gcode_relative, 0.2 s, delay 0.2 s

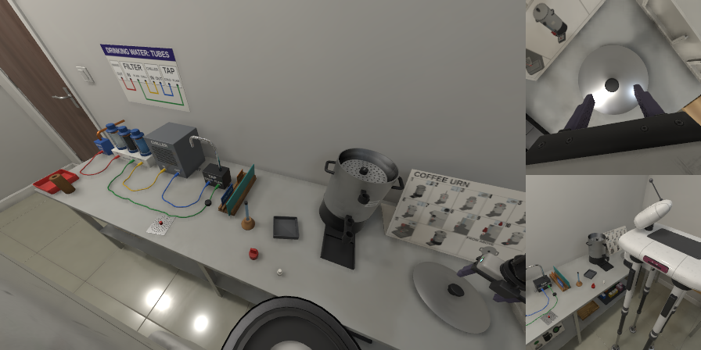R 619 -510 132, 18 -12 -98, -52 -86 1, 70. Base. Camera 248 29 715, 69 26 -68, 35 -94 0

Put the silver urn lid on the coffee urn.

G91 G1 X3.0 Y1.6 Z-25.6
